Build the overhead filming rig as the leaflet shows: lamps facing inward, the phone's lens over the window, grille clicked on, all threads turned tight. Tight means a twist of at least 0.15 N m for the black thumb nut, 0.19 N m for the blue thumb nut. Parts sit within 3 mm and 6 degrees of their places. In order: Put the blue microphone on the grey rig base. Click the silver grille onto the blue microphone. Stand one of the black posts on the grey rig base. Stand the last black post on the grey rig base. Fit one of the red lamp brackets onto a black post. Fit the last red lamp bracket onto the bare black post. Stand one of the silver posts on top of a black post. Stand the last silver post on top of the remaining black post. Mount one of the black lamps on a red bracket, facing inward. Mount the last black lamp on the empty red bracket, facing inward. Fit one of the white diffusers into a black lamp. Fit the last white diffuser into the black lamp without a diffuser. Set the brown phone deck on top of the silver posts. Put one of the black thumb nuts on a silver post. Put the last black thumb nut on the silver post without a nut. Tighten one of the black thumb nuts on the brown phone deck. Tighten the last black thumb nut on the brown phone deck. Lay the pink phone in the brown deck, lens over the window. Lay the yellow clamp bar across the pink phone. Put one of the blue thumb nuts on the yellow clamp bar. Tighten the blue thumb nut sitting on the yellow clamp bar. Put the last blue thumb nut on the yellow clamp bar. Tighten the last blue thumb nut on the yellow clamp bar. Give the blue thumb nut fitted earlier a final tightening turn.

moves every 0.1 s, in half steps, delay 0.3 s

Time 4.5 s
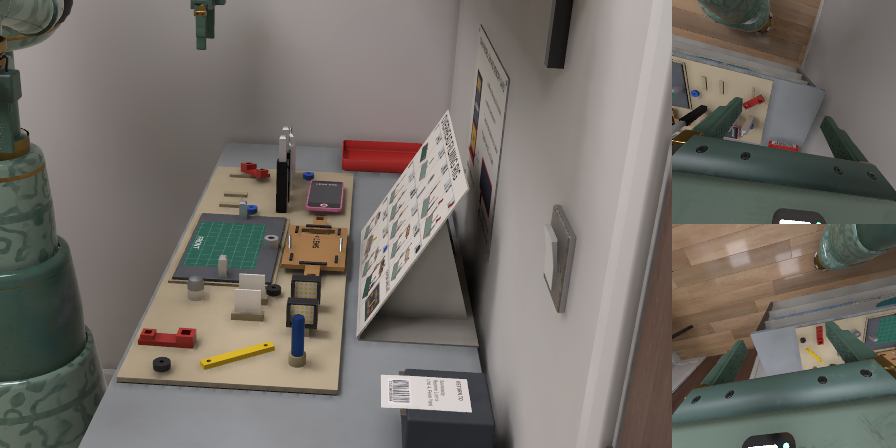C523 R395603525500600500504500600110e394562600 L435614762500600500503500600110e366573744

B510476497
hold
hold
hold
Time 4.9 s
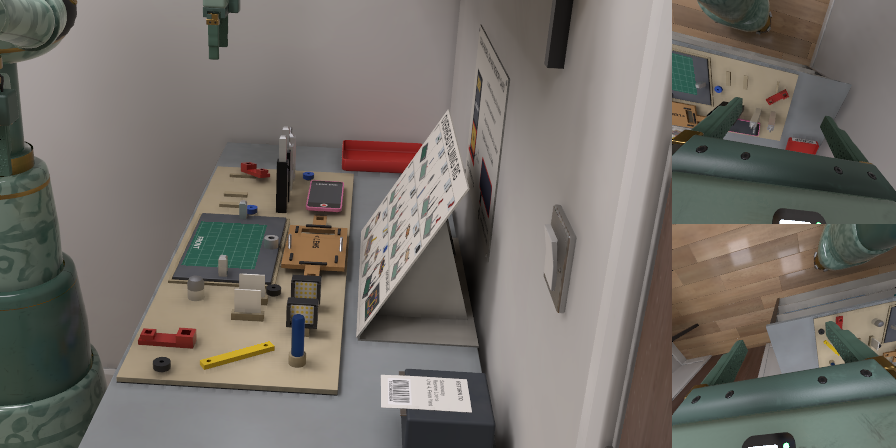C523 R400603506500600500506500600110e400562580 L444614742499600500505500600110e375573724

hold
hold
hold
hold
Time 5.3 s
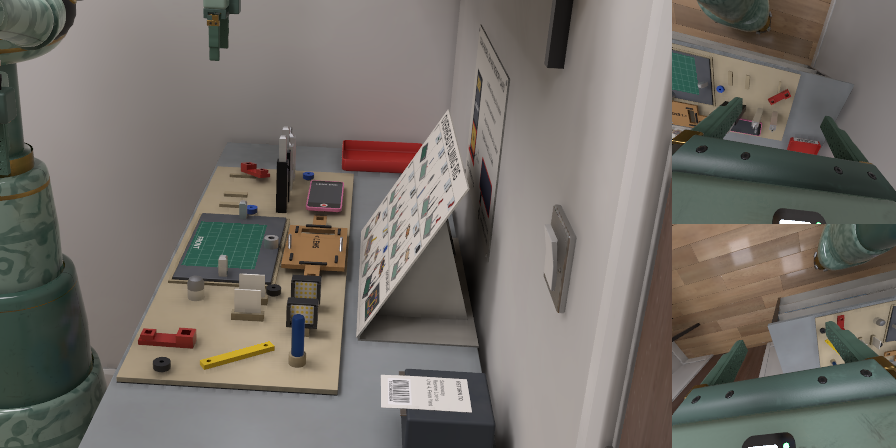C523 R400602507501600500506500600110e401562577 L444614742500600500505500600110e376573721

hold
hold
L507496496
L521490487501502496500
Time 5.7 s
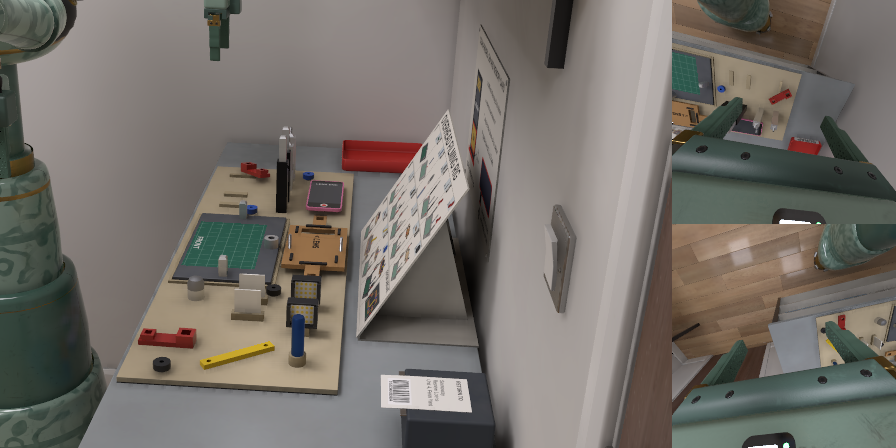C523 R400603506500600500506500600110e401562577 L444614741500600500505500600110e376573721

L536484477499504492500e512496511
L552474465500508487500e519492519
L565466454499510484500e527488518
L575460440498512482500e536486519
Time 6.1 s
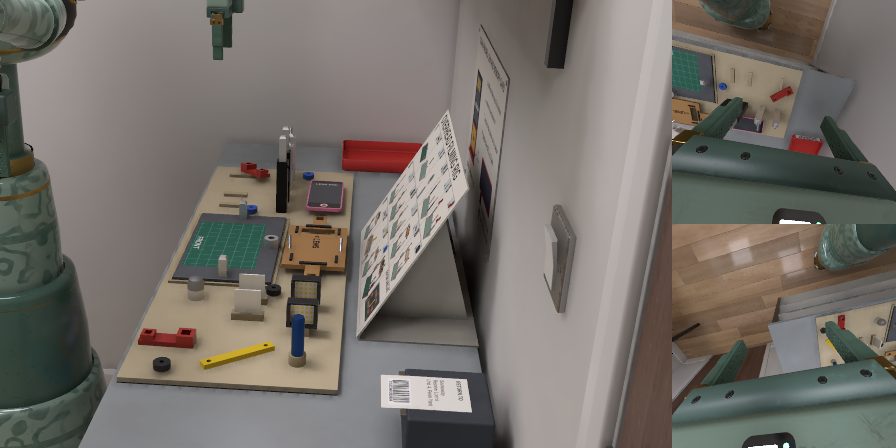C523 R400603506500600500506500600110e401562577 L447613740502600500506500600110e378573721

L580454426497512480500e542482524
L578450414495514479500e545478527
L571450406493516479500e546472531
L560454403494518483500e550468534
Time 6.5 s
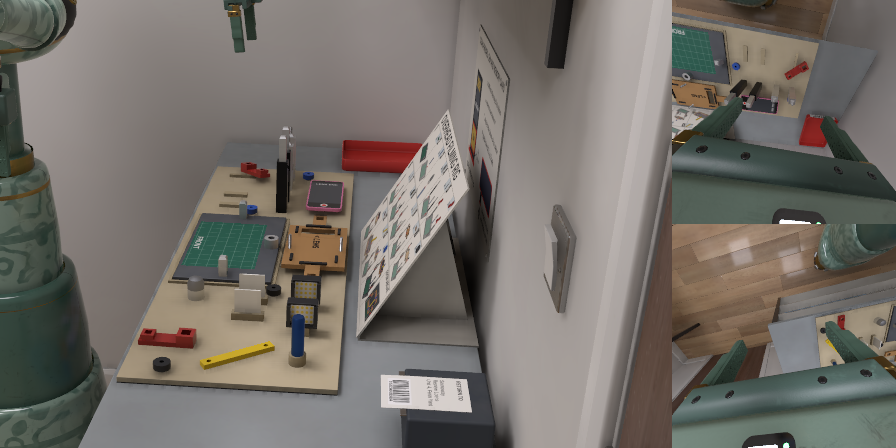C523 R400603506500600500506500600110e401562577 L461605729513599499513500599110e383570725

L546460400495518485500e550464536
L530470403494516487500e547460539
L514484411494514494500e543454540
L497498423495512498500e541450541
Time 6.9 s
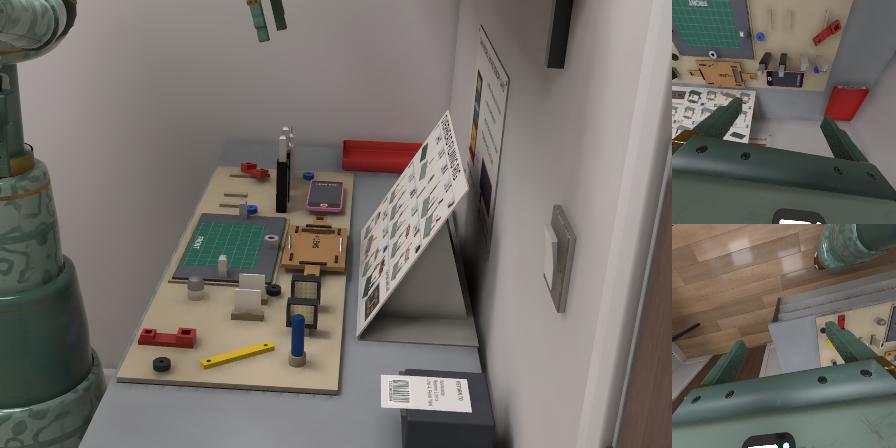C523 R400603506500600500506500600110e401562577 L475596709525596494525500597110e394565731

L482512441497508503500e538450542
L470526462498506507500e532448544
L463538483499502511500e526446544
L454544503501496515500e521446542
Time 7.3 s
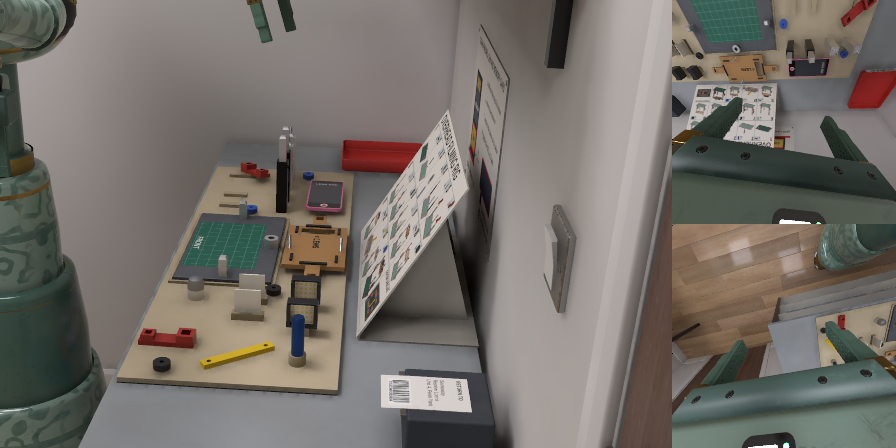C523 R400603506500600500506500600110e401562577 L477593691529595489534501594110e403555738

L448548522501490516500e516446541
L447550535504488518500e512448540
L447548548504484518500e506452536
L447544556504482518500e501456534
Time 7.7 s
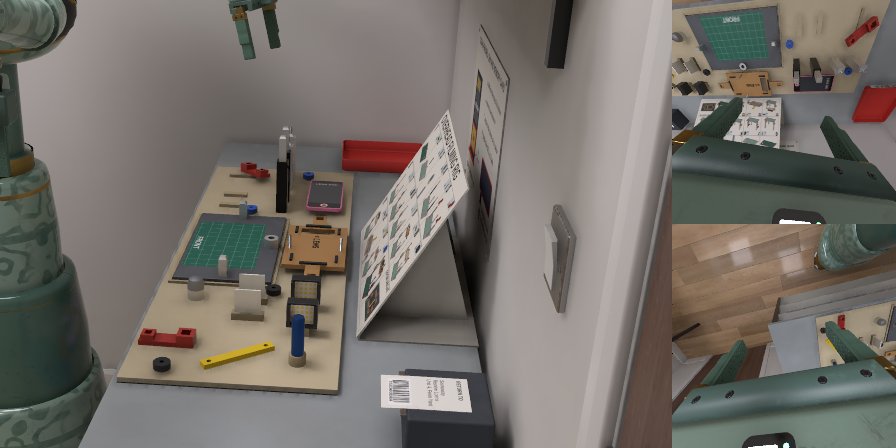C523 R400603506500600500506500600110e401562577 L469602688521597490533503594110e409545747

L450538557505482515500e500460530
L456532555505482515500e498466526
L460524550505482513500e496472520
L466520543503484509500e494476519
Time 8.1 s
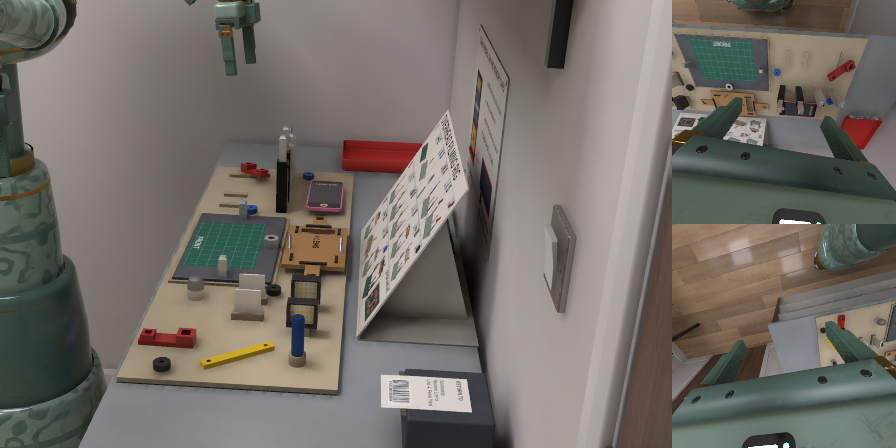C523 R400603506500600500506500600110e401562577 L458612699510599495521503598110e410534755

L474514534503488508500e496482514
L481510524502492506500e499488509
L490504514
L497502503501498502500
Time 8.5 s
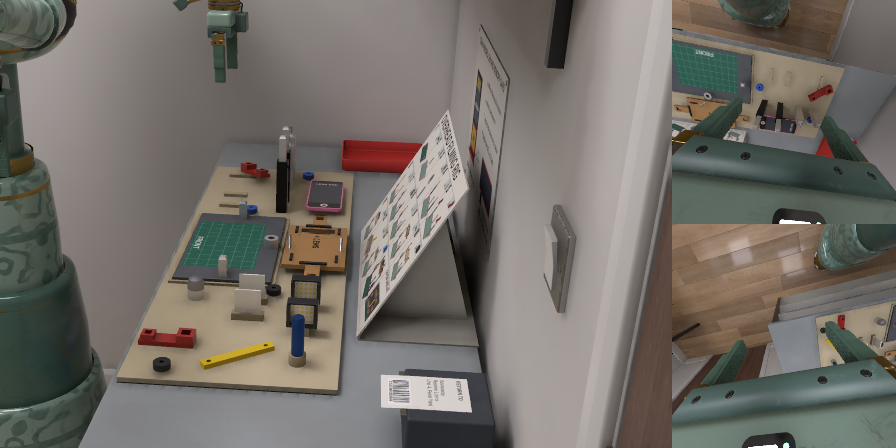C523 R400603506500600500506500600110e401562577 L450617709502600499509501600110e410528760

L500500500
hold
hold
hold
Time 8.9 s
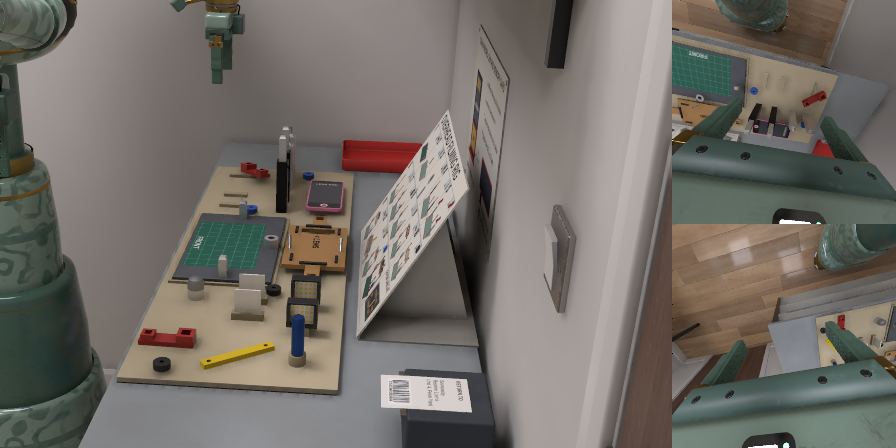C523 R400603506500600500506500600110e401562577 L448618711500600500506500600110e409527761

R500498500500502500500
R502496499498504501500
R503492497498506501500e491504499
R505490496497510503500e486508496
R507488496497516503500e484510497
R509486497495518504500e482512496
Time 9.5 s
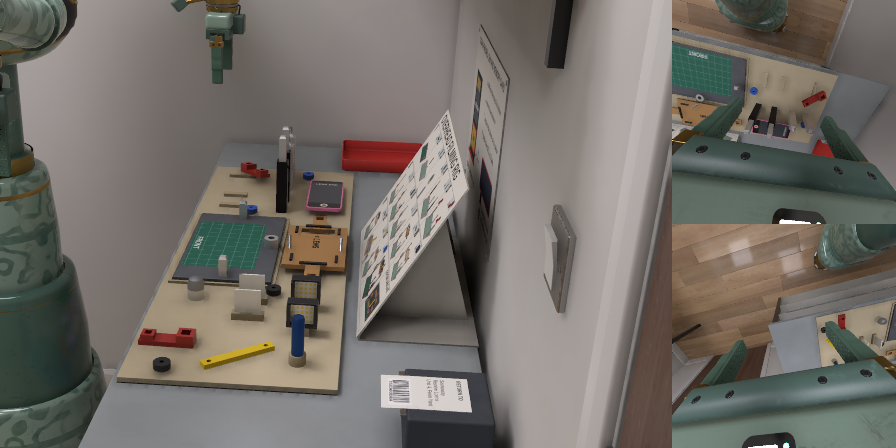C523 R400602506500600499507501600110e401562577 L448618711500600500506500600110e409527761

R515482499495522504500e477512495
R518482502493524504500e475514496
R520482504493526504500e473514495
R521482506491528503500e468516494
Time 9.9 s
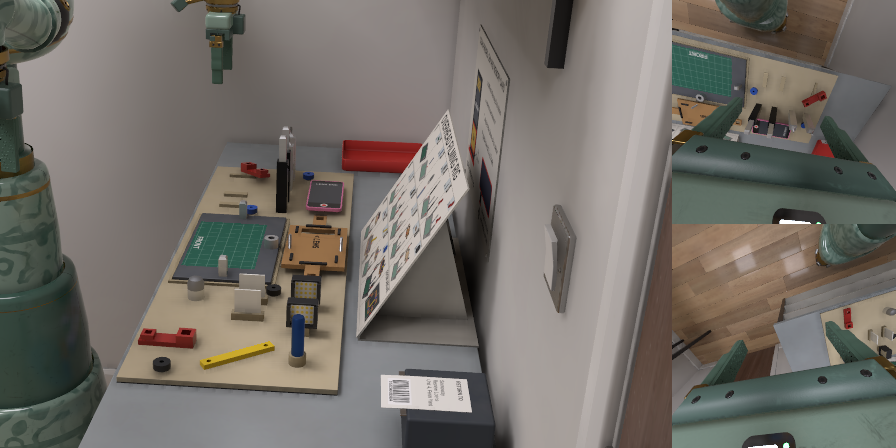C523 R402600505498600497517504598110e398564577 L448618711500600500506500600110e409527761

R523482505487524506500e466516493
R522480501480514511500e466516493
R518472492474500515500e464514489
R516462480465484521500e466512486
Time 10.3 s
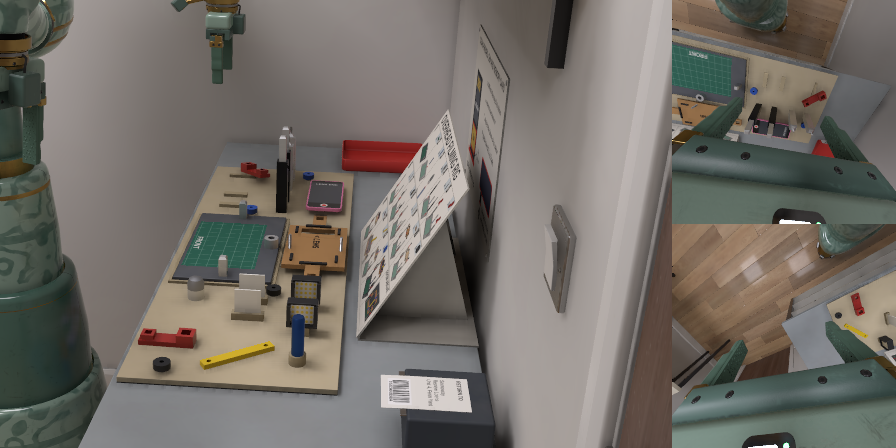C523 R406596506493599492536510593110e392567576 L448618711500600500506500600110e409527761

R521450469459468527500e465510485
R529440467452456531500e464508481
R540436476448450533500e462508481
R553434488447448531500e459510480
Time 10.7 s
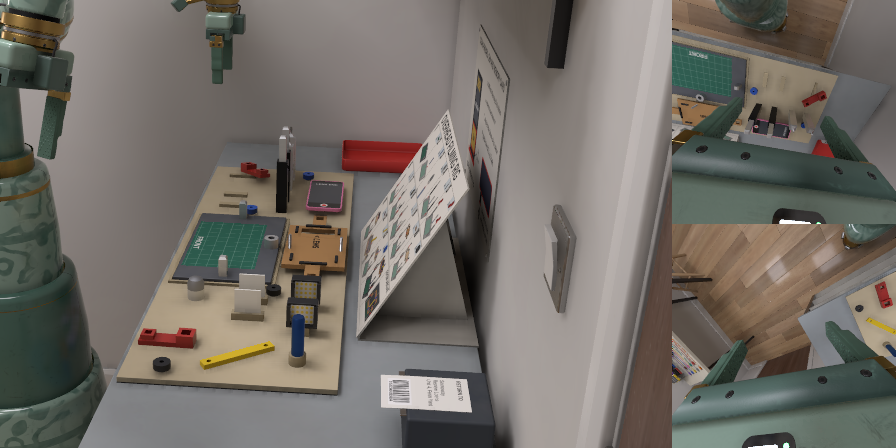C523 R411590504482595473535532588110e385570573 L448618711500600500506500600110e410527761

R567436504445444531500e457508479
R578440524445438531500
R586448549445434530500
R592462576446428527500
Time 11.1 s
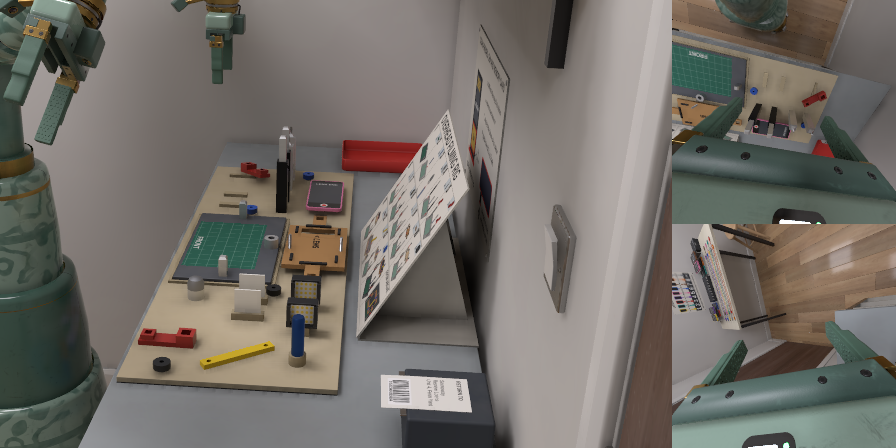C523 R419577499478572434494567574110e377572569 L448618711500600500506500600110e410527761

R593478605450424526500
R587496635453420524500e442498473
R573510657451414530500
R556510639417414554500e436486450
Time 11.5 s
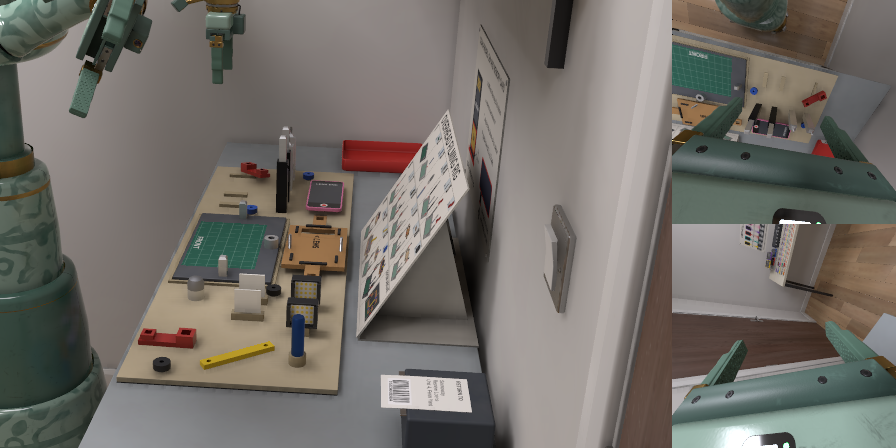C523 R437566509505536407451582530110e368573566 L448618711500600500506500600110e410527761

R542488566356434585500e446474428
R540474495300464607500e462460407
R552486472275486607500e480450403
R566520503288486592500e500450415
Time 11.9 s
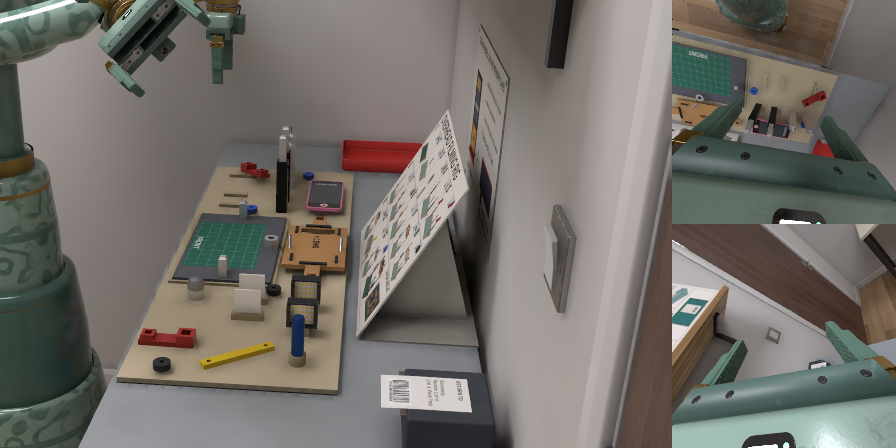C523 R453566539554505416433562460110e355572560 L448618712500600500506500600110e410527761

R580548561334470572500e526460434
R588556620394452553500
R579552663440440546500
R560550680460434543500
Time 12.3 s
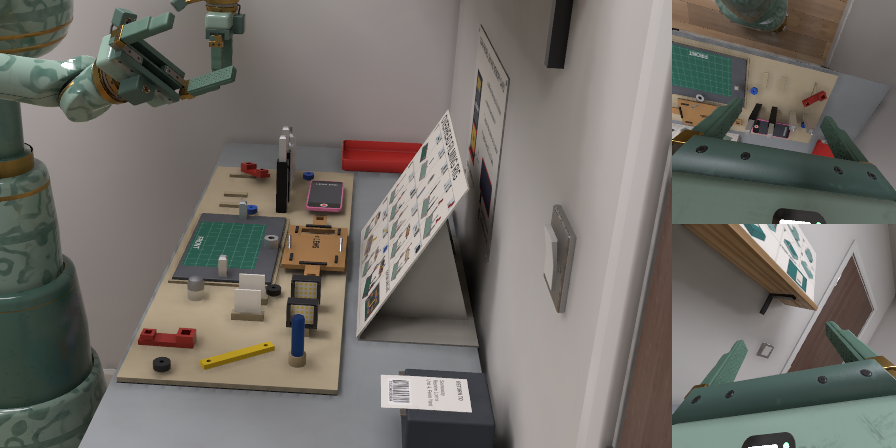C523 R464565539585460465448424461110e351563542 L448618711500600500506500600110e409527761

R533552675466434543500
R505558655464438544500
R480562632462440543500
R462566606457444542500
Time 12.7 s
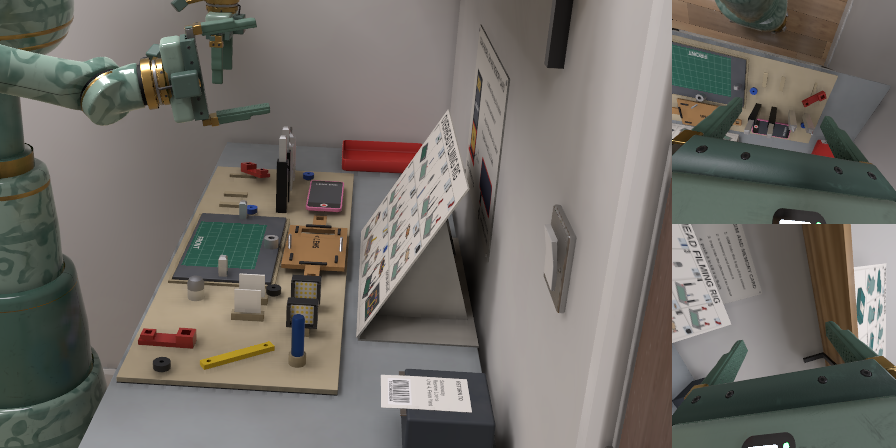C523 R480577571597487520487401500110e363559536 L448618712500600500506500600110e409527761

R451570574454450539500
R444570547452454538500
R439566519451458536500
R437560496452462533500e547456484
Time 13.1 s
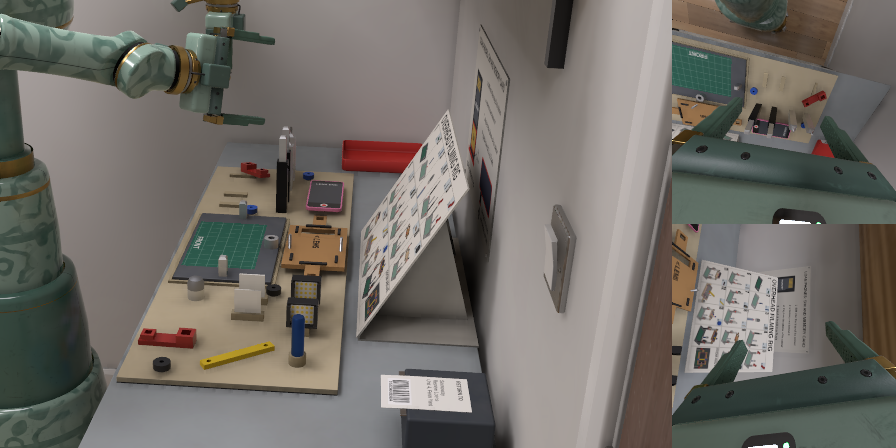C523 R477591599578526557512404527110e376553533 L448618711500600500506500600110e410527761

R437554477452466531500e544456485
R441546459450468528500e538458487
R446538447454472526500e532462489
R453530438455476524500e526464491
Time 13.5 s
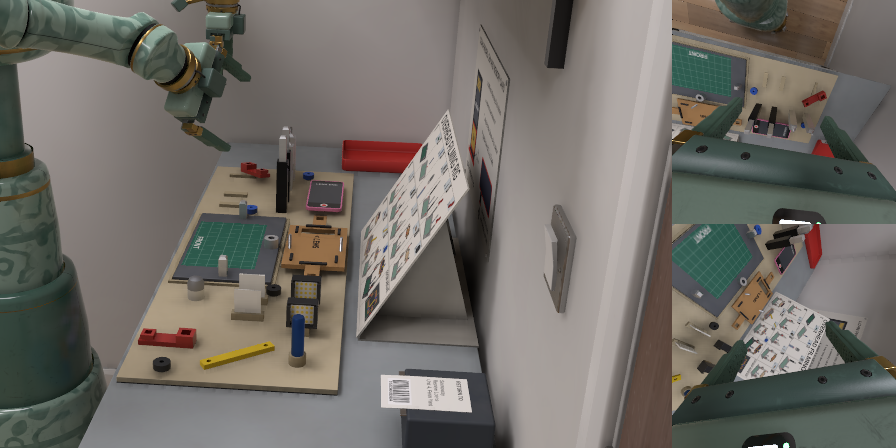C523 R464606605549564560521425562110e386545529 L448618711500600500506500600110e410527761

R458522432458480521500e525468492
R462514433460482518500e521470493
R466508433463484517500e517474494
R474502437467486515500e515474495
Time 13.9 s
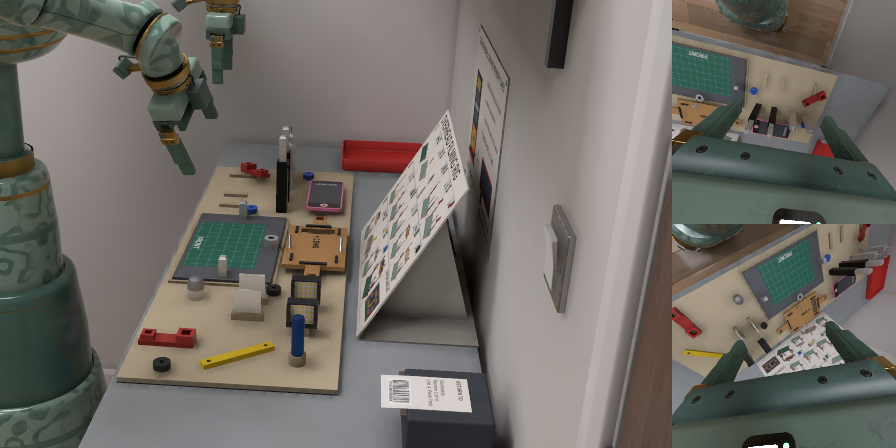C523 R452616595523588541518454587110e392537526 L448618711500600500506500600110e410527761

R480498441473490514500e513478495
R484494448476492510500e511480496
R488494458479492507500e509484497
R491494467483494506500e508488499
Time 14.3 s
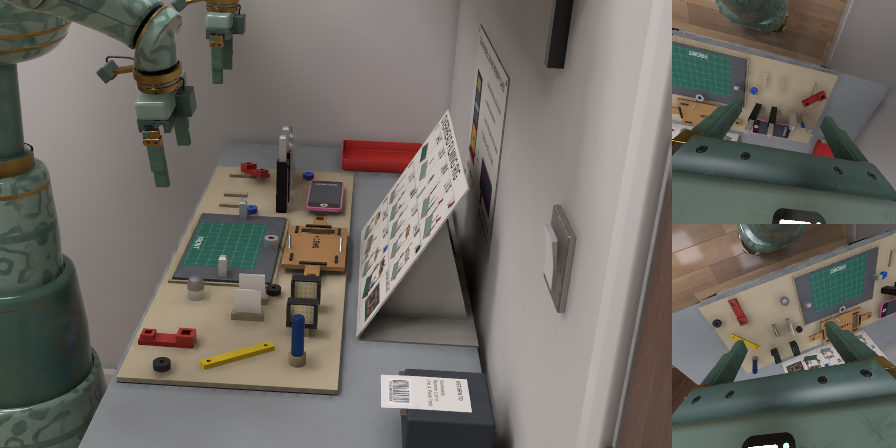C523 R444619580508598518512481598110e395532525 L448618711500600500506500600110e410527761

R492496475489496504500
R495496485492498503500
hold
hold
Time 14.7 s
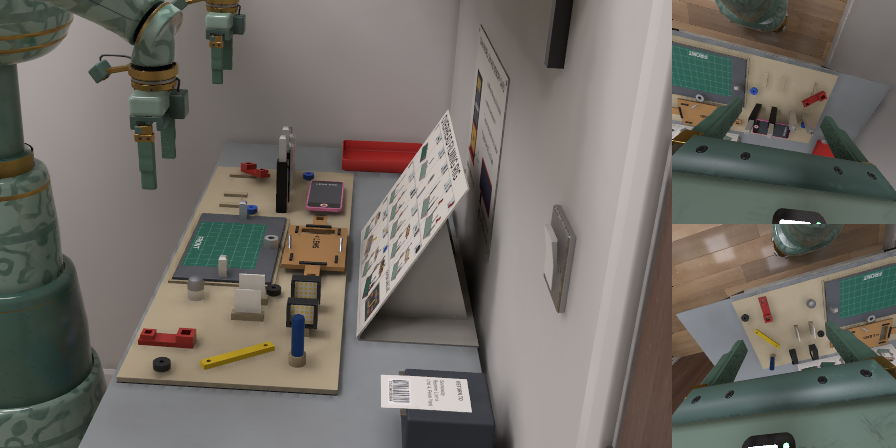C523 R441618571502600503507497600110e396528524 L448618711500600500506500600110e409527761

hold
L498498501
hold
Re501502497 Le499504503
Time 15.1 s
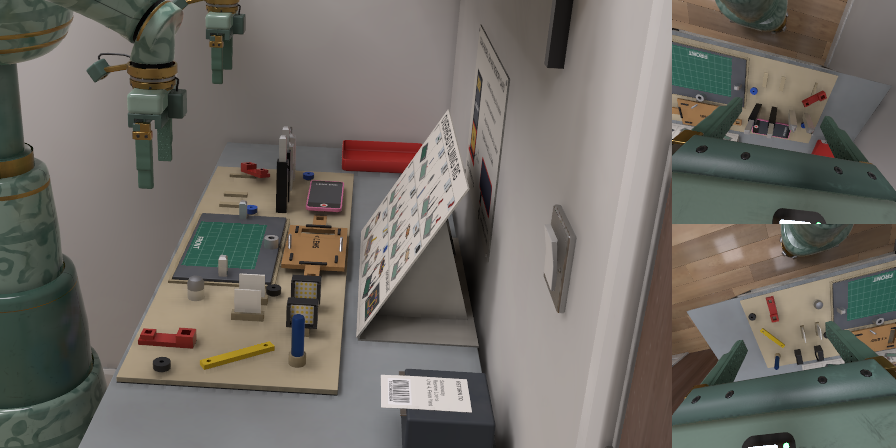C523 R440618569500600500506500600110e396528524 L448618711500600500506500600110e410527761

hold
Re501506496 Le499506504
Re498508494 Le500508506
Re498512494 Le500512506
R500496500e498510494 Le498510507
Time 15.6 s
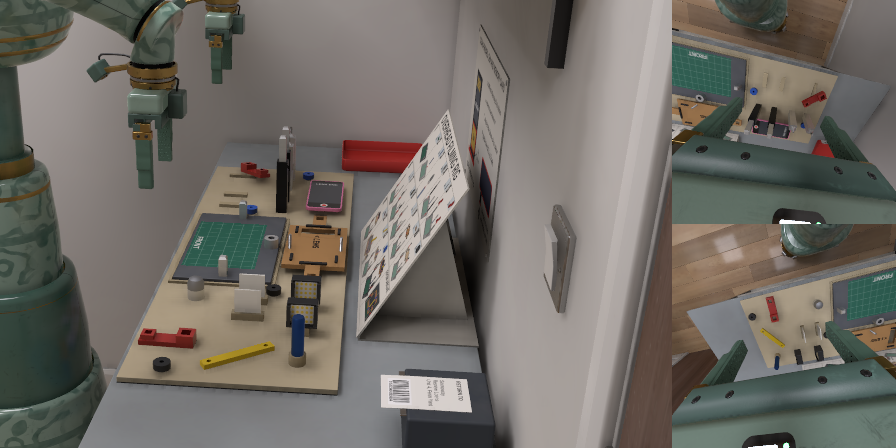C523 R440618569500600500506500600110e396528523 L448618711500600500506500600110e409527761

Re498512494 L500498500e498512507
Re499514492 Le498514507
Re499516492 Le499516509
Re499518492 Le499516509
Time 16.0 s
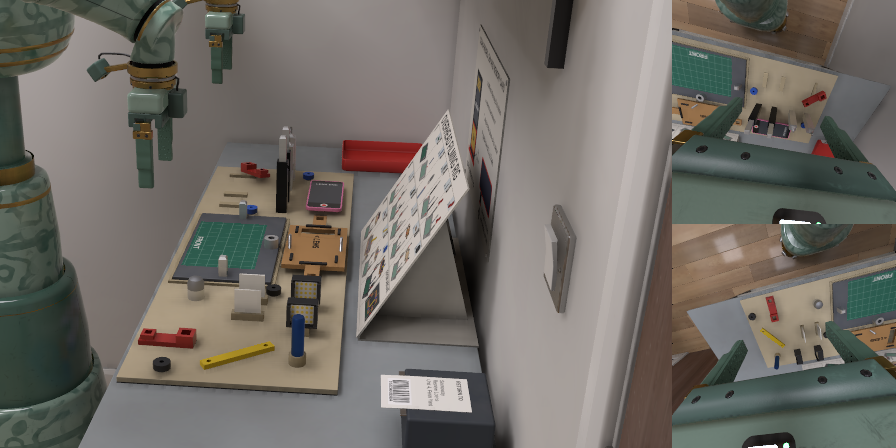C523 R440618569501600500506500600110e396530522 L448618711500600500506500600110e409529763

Re497518492 Le499516509
Re497520492 Le499520509
Re499520492 L499498498e497520510
Re499522492 Le497522510
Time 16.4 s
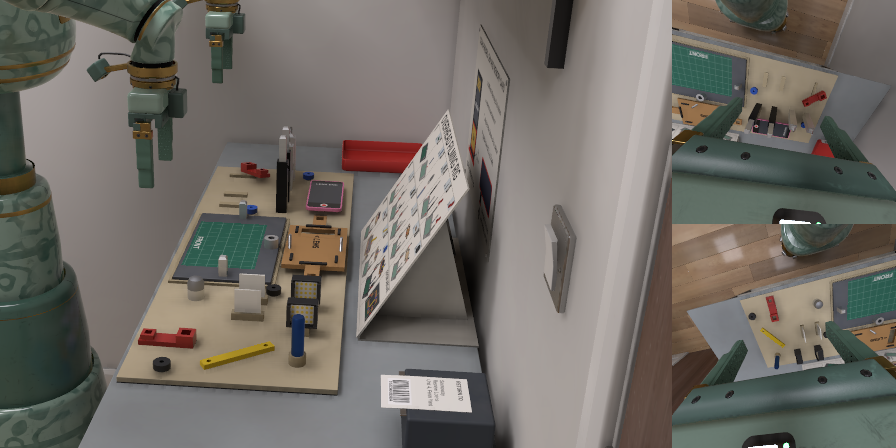C523 R440618569501600500506500600110e396533520 L448618711500600500506500600110e409532764

Re499522492 Le499522509
Re499524492 Le499524509
R500498500e497526492 Le497524510
Re498524494 L498498501e498524507
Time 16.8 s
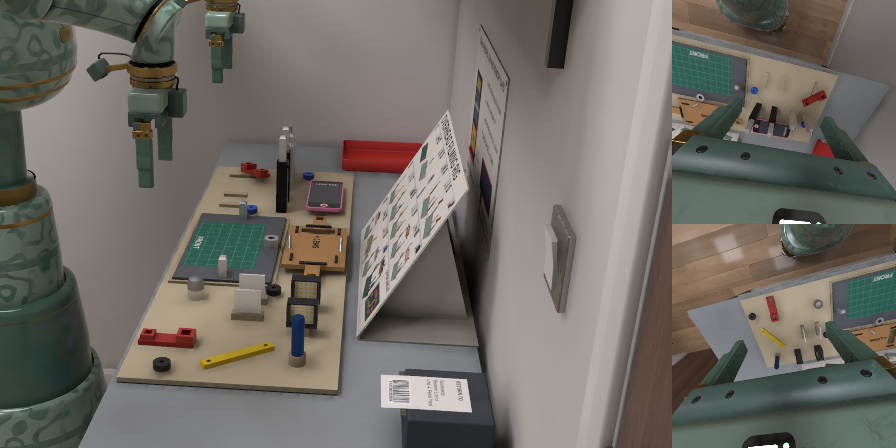C523 R440618569501600500506500600110e395538518 L448618711500600500506500600110e408537766

Re500522494 Le498522507
Re500524494 Le500524506
Re500526494 Le500526506
Re500526494 Le500526506
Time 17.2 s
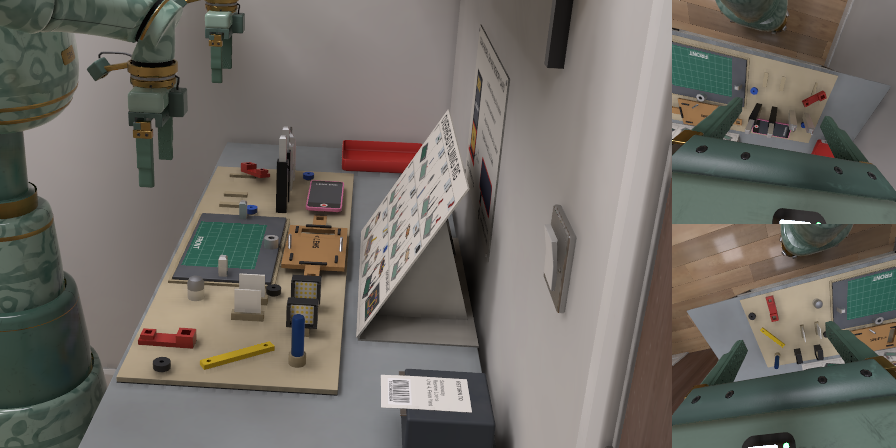C523 R440617569501600500506500600110e394543517 L448618711500600500506500600110e408542768

Re501526496 Le500526506
Re501524496 Le500524506
Re502524495 Le501524504
Re502526495 L499500498e501526504
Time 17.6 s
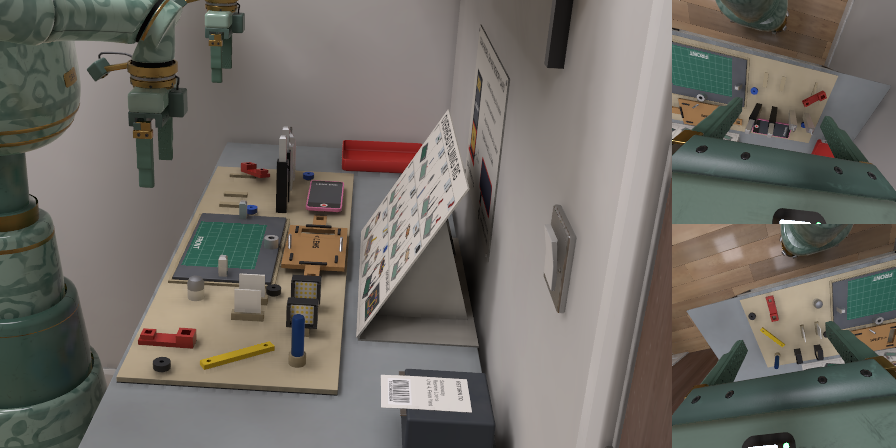C523 R440618569501600500506500600110e394548515 L448618711500600500506500600110e407547770

Re502526495 Le501526504
Re503524497 Le501526504
R500500500e503524497 Le501524504
Re503524497 Le503522503
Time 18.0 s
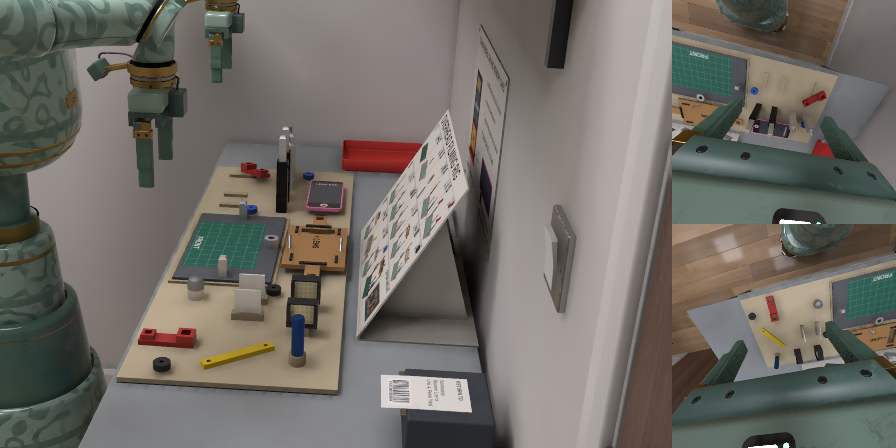C523 R440618569501600500506500600110e394553514 L448618711500600500506500600110e408552771

Re503524497 Le503524503
Re503524497 L498502501e503524503
Re505524496 Le503524503
Re506526498 Le505528502
